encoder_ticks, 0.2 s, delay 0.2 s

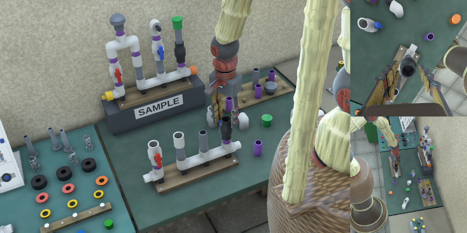R joints -18 10 48 103 0 19 75, 436 132 187, 0 0 -100, -84 -54 0, 49. Torso joints 409. Base. Camera -493 565 1087, 73 -21 -65, -34 -94 -9
1844,2167,2594,3218,2048,2262,2904,49,409,0,0,2048

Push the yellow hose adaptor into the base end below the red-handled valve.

1842,2115,2568,3244,1999,2298,2934,54,410,0,0,2048
